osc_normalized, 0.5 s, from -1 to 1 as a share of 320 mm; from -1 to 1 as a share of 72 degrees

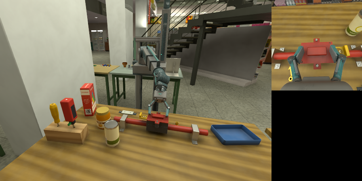R 890 213 110, 80 0 -60, 0 -100 0, 77. Base. Camera 1471 239 485, -89 -23 -39, -24 97 0

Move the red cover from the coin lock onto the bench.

[0.000, 0.001, -0.002, -0.001, -0.002, 0.001, 0.28, 0.000, 0.000, 0.000]
